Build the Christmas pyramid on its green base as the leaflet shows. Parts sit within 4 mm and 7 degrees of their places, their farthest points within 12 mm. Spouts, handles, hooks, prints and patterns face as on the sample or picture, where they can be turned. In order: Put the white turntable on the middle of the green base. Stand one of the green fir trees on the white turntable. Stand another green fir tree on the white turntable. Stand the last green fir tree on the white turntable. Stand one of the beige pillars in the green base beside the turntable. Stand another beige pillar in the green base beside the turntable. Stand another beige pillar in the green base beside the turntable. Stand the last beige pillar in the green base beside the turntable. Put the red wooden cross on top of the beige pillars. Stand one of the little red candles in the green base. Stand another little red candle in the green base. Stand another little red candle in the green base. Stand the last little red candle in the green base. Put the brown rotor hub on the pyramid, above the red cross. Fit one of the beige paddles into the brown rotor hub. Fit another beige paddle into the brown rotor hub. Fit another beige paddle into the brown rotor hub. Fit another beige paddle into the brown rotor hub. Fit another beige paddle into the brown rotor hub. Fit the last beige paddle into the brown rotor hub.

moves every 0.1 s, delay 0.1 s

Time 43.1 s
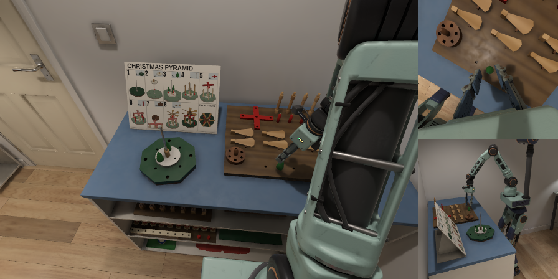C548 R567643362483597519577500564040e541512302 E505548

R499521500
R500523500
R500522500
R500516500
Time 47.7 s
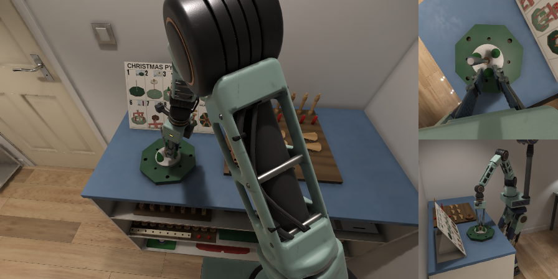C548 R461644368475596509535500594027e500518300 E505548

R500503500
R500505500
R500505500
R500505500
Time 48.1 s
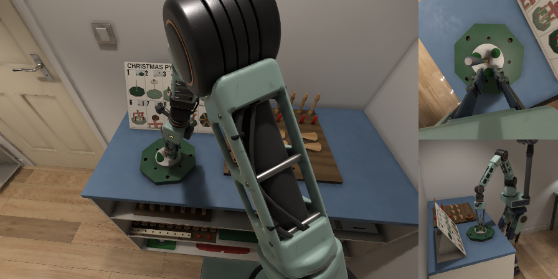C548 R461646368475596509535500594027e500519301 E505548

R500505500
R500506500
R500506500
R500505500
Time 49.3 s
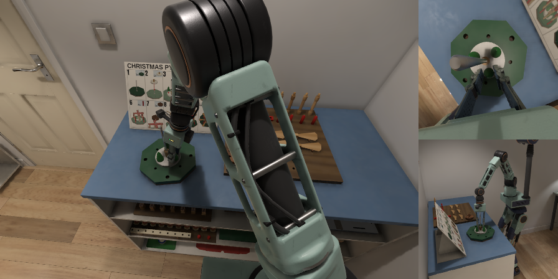C548 R461650368476597509535500594036e499521303 E505548

hold
hold
hold
R505498498
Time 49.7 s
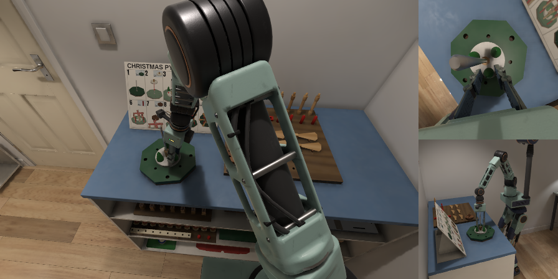C548 R461650368476597509535500594036e499521303 E505548

R511496495
R521493492
R528490491
R535488496500503501500
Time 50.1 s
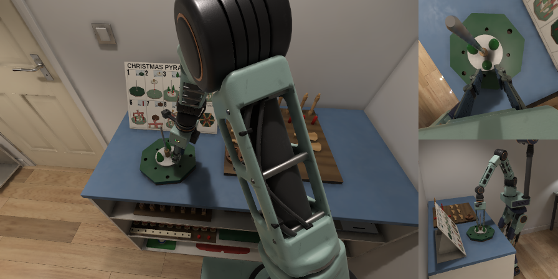C548 R470647365476597510535499594036e505516301 E505548

R540488505501506501488e518490494
R547489517501509501500
R551489525502513501500
R553489531503515501500
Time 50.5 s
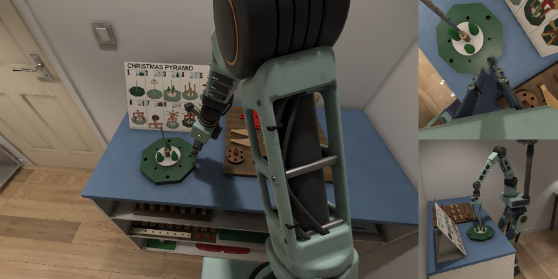C548 R490642371475596515547498588024e513513300 E505548

R555489532503515502500
R553489531503515502500
R553489532503515501500
R553489533504516501500e513504509
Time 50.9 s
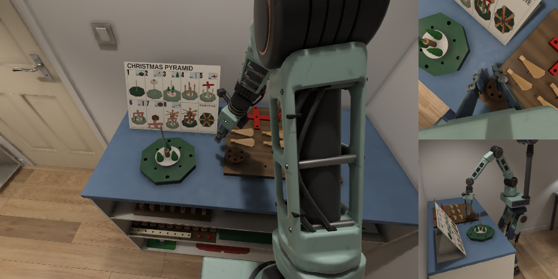C548 R514637386477594525566496575024e522513303 E505548

R553490532504515502500e512505510
R553489531503515502500
R555488532503516502500
R553489531504515501500
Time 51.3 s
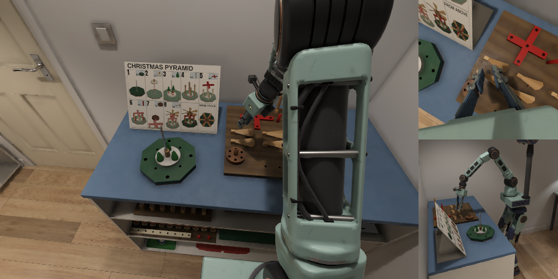C548 R537632400481592534582496557024e528516309 E505548

R554489532504515501500
R554489532504515502500
R554489532504516502500
R554489532504516501500e513518518
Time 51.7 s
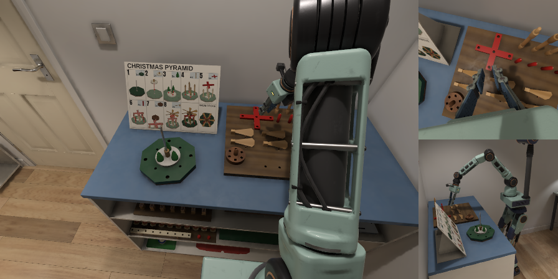C548 R561627414487590542593496537024e536522316 E505548

R554489533504515501500e513520519
R553489532504515501500e517522519
R554489531504516502500e519524518
R554489532504516502500e521529519
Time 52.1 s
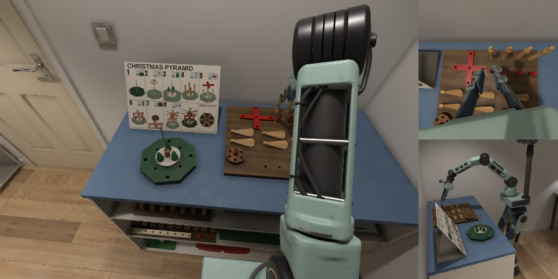C548 R584622428495588548599498514024e543533325 E505548

R552490532504515501500
R544493527504512501500
R536496522504510501500
R524501514503507500500
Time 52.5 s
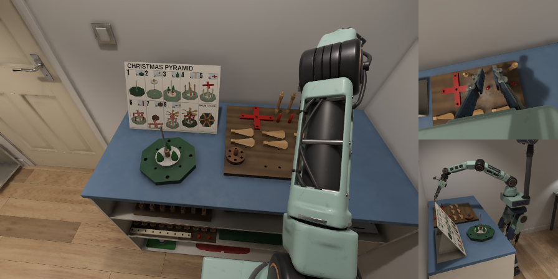C548 R604619439503586552600500495024e553547331 E505548

R513504508502504500500
R505503503
hold
hold
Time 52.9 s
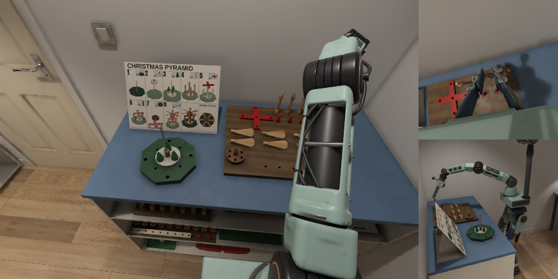C548 R608620441504585553600500491024e556550333 E505548

hold
hold
hold
R500504499
R500508498
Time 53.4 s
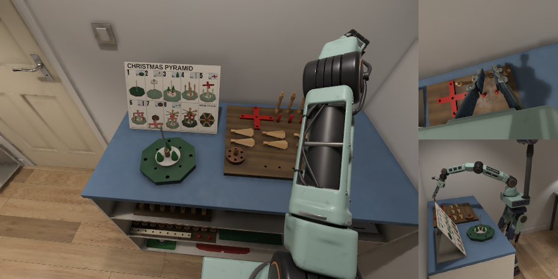C548 R608620441504585553600500491024e556550332 E505548

R500512498
R500515498
R501514499
R500509499
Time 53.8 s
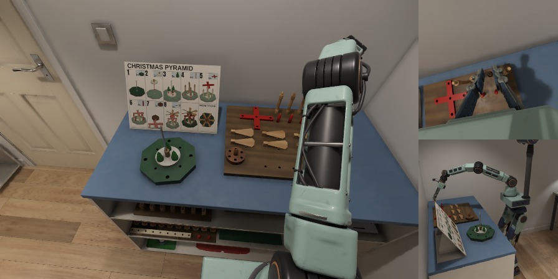C548 R608626441504585553600500491024e556551333 E505548

R500504499
hold
hold
R500500500500500500476
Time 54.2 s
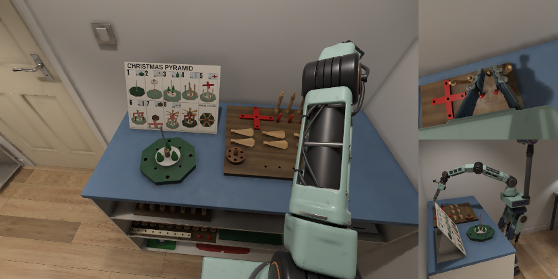C548 R608628440504585553600500491024e556551333 E505548

hold
hold
hold
hold
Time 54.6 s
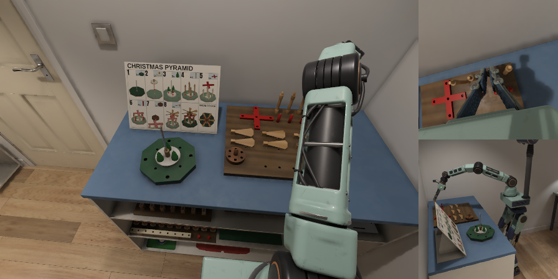C548 R608628440504585553600500491009e556551333 E505548

hold
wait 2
R500494500
R500487500
R500476500
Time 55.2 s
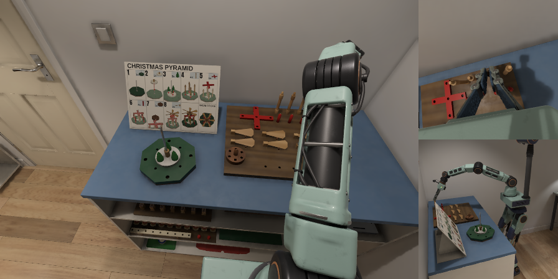C548 R608626440504585553600500491009e556550332 E505548

R498468499
R490464494500499500500
R481467487500497500500e482472489
R470476479500495500500
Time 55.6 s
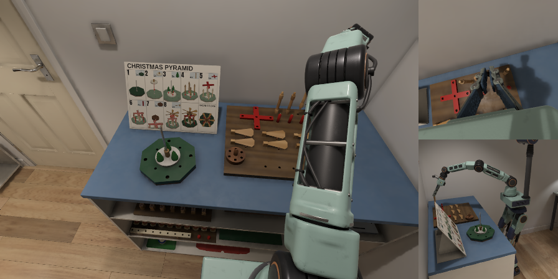C548 R605612438504584554600500493009e551541329 E505548

R462486471499494500500
R458495468499494500500
R457501468499493500500
R457504469499493500500
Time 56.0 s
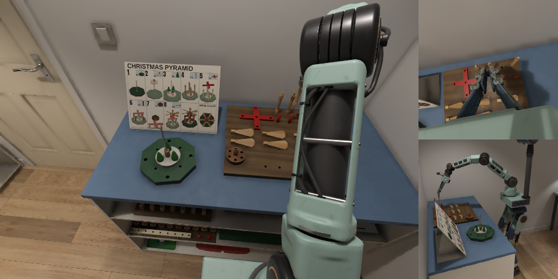C548 R588607426499584554600500501009e540524317 E505548

R457504469499493501500
R456504468498493501500
R456504469498493500500
R454504471499493500500e486483473
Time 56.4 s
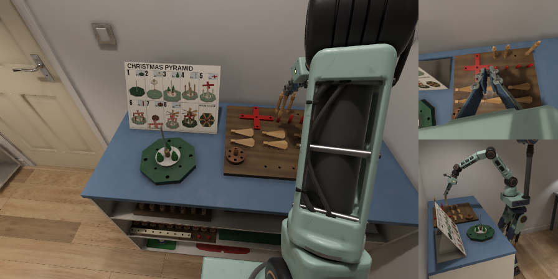C548 R569609412494584553599500512009e534513304 E505548

R454504473499493500500e488485474
R454504474499492501500e490487476
R453504476499492501500
R451504478500492500500
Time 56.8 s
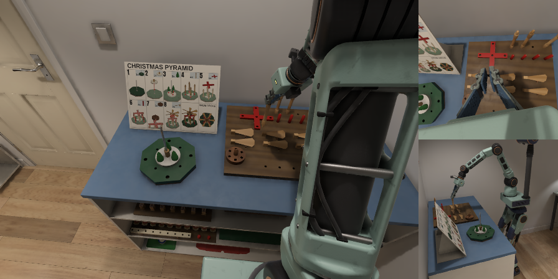C548 R549611400488585552597500523009e529506292 E505548

R451504480500492500500
R450504482499492500500
R448504484499491501500
R447504486499491501500
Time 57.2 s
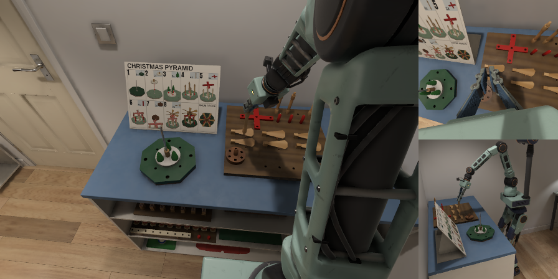C548 R527612391482585550594500534009e526503285 E505548

R448504489500492500500
R447505491500491500500
R446504493500491501500
R447504494500491501500
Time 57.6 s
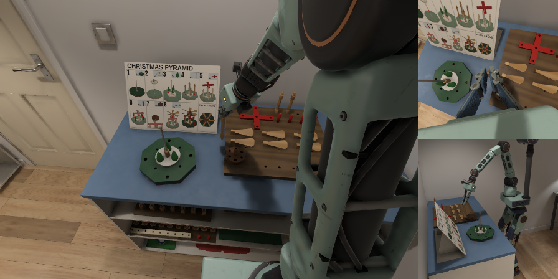C548 R504614387476585547589500546009e522503283 E505548

R448504496500491500500
R447505498500492500500e481505506
R447505498500492500500e479507507
R453506498500492500500
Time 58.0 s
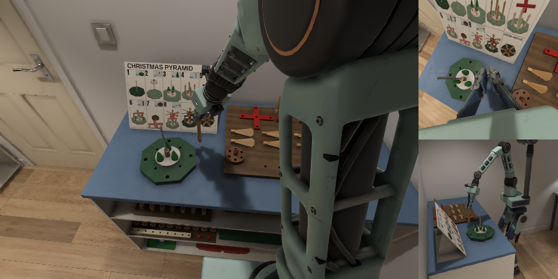C548 R480617385470585543582500557009e514506286 E505548

R462507498500493501500
R475508499500496501500
R487507500
R496504500500499501500
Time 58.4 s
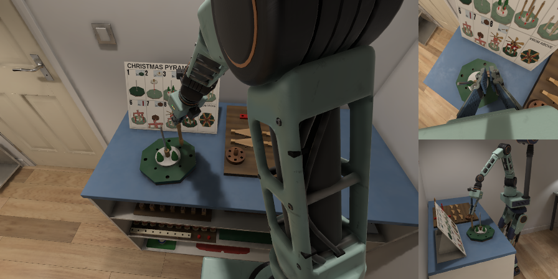C548 R466620384466585541577500564009e510508289 E505548

hold
hold
R500500499
hold
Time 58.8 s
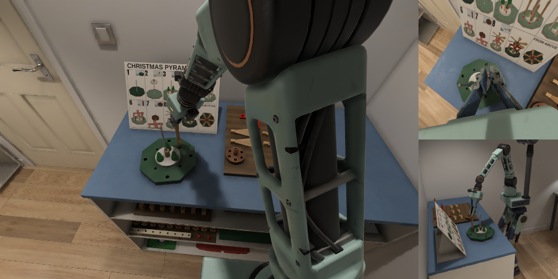C548 R465620384465585540577501564009e511508290 E505548

R500502500
R501505500
R501507499
R500507499
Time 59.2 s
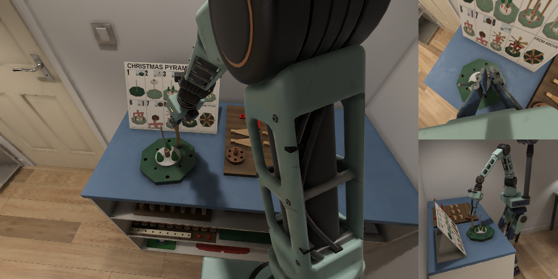C548 R465622384466585540577501564009e511508290 E505548

R499508500
R500511500
R500515500
R500518499
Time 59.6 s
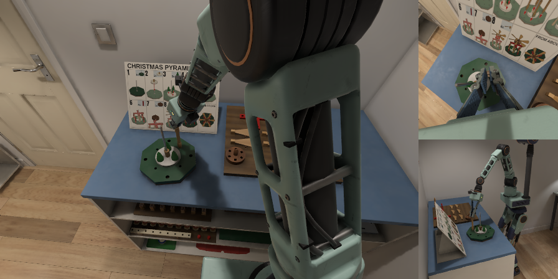C548 R465625384465584541577501564009e511509293 E505548

R500519498
R500518498
hold
R500516499
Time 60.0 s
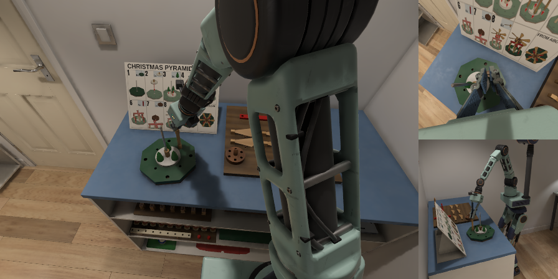C548 R465627385464583542577500564009e512510295 E505548

hold
hold
R500512499
R500508499
R500503499
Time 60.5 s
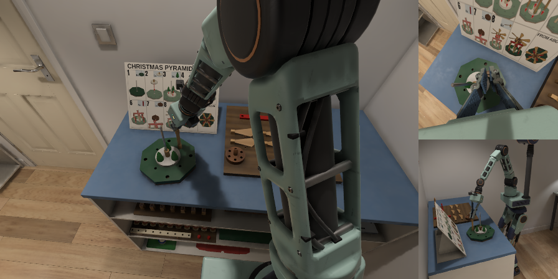C548 R465627384464584542577501564009e512510294 E505548

R500500499
R500499499
hold
hold
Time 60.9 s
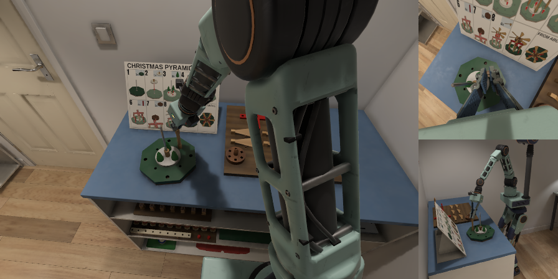C548 R465627384465585541577501564009e511510293 E505548

R500499500
R499499501
hold
R499499500501500500515
hold
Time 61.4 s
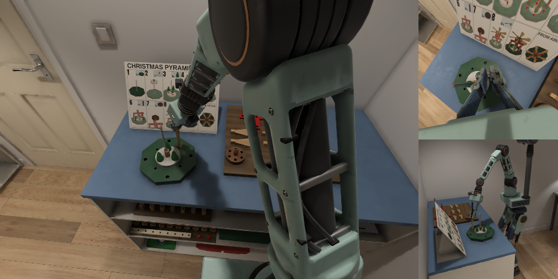C548 R465627384466585540577501564009e511510293 E505548

R500499500500500501500
hold
hold
hold
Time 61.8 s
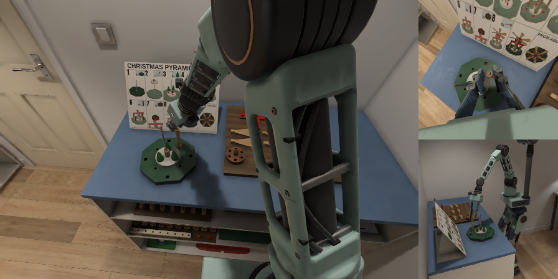C548 R465626384465584541577501564024e511510293 E505548

R503497496
R508494493
R516490491500501500500
R523489493500502500500
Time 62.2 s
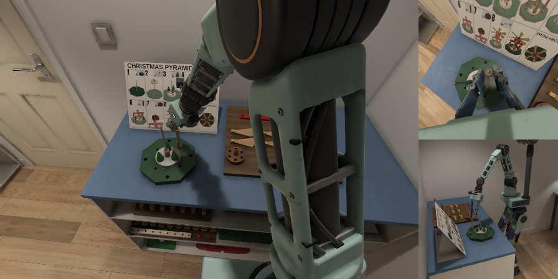C548 R467624382465584541577501564024e514507290 E505548

R536492501501504500500e512493490
R547495511501506500500
R555497519501508500500
R558498522501509500500
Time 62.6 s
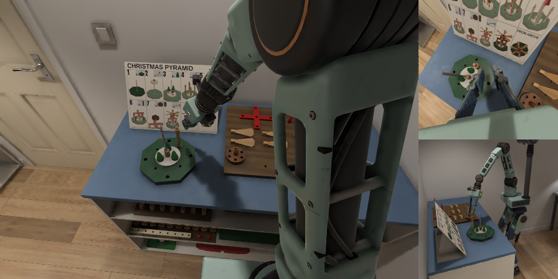C548 R484621384468584544581500558024e520505288 E505548

R559499523501509500500
R558499522501509500500
R557499523501509500500
R558498523501509500500
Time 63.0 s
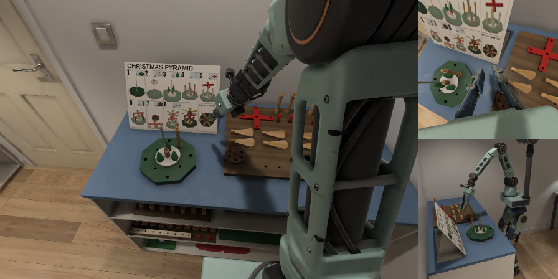C548 R510620394474583550588500547024e527507293 E505548

R559498523502509500500
R559498523502509500500e511508516
R558499523501509500500
R558499524502509500500
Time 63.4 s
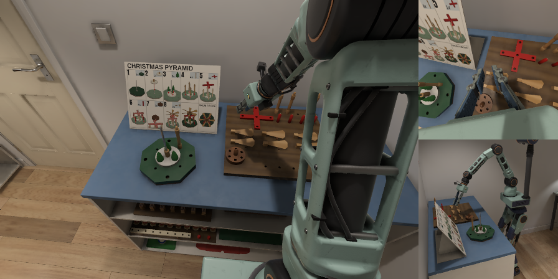C548 R536619404480582554594500535024e532510300 E505548

R559498523502509500500
R559498523502509500500
R558498523502509500500
R559499523502509500500
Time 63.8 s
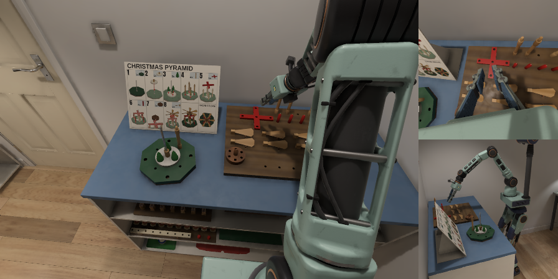C548 R562619415487581558598500522024e540516309 E505548

R558498523502509500500e515520522
R558498523502509500500
R558498524502509500500
R558499523502509500500
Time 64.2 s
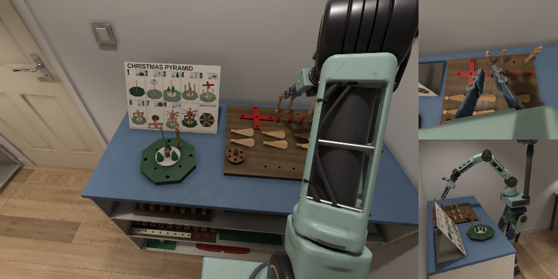C548 R587618425494580560600500509024e548527318 E505548

R558498523502509499500
R556499522502509500500
R548501519502508500500
R538503515502506499500
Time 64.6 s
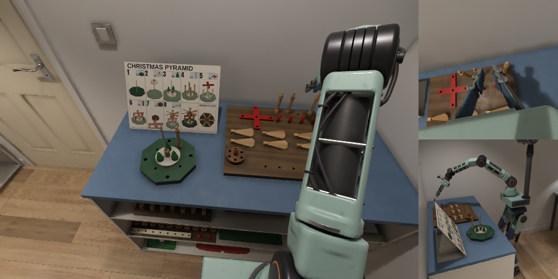C548 R612618434502579562600500496024e559541326 E505548

R524505510502504499500
R513506506
R505504503501501500500
hold
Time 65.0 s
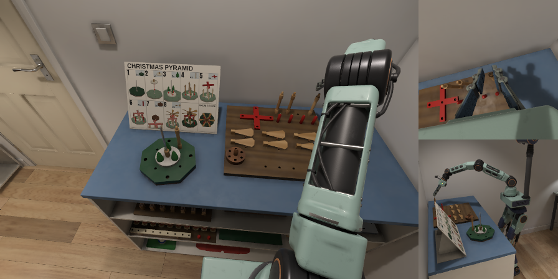C548 R622620438505578562600500491024e564547328 E505548

hold
hold
hold
hold
R500504500
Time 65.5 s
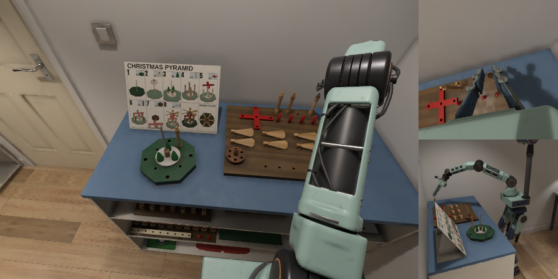C548 R622620438506578563600500491024e563547328 E505548

R500508500
R500514500e498505503
R499516500e498506504
R499514500
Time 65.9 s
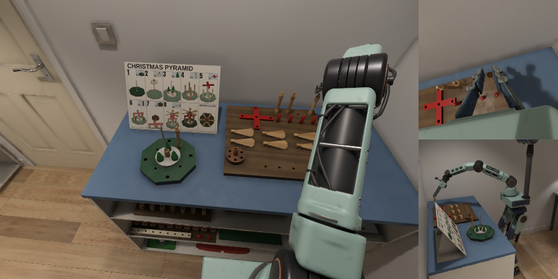C548 R622625438506578563600500491024e563549330 E505548

R500508500
R501504500
R500502500
hold
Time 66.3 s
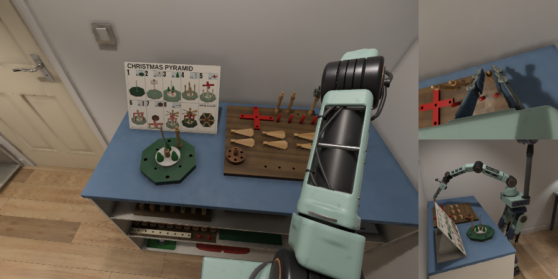C548 R622628439506578563600500491024e564550330 E505548

R500500500500500500476
hold
hold
R500500499
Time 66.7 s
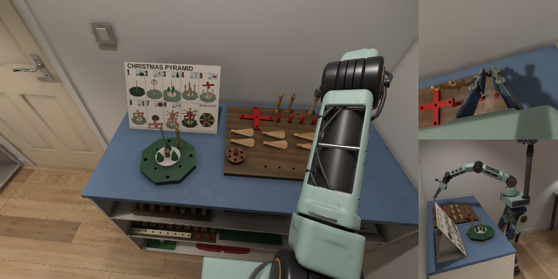C548 R622628439506578563600500491009e564550330 E505548

hold
hold
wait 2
R500494500
R499488500
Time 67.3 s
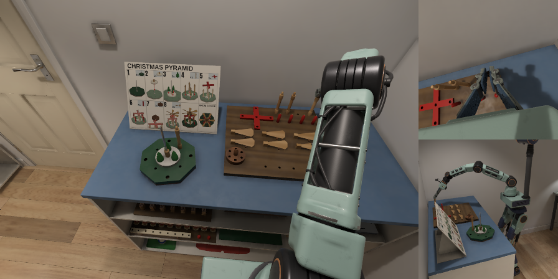C548 R622628438506578563600500491009e563549330 E505548

R495479499500499500500
R488474497500498500500
R473474491500496500500
R458475487500493500500
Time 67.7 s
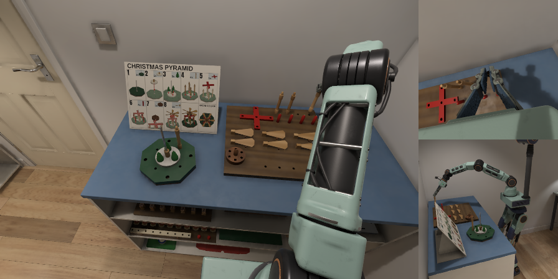C548 R618618437504577563600500493009e559541326 E505548

R450477484500491500500
R446478483499491500500e473466480
R444479483499490501500e473469478
R444479483499490501500
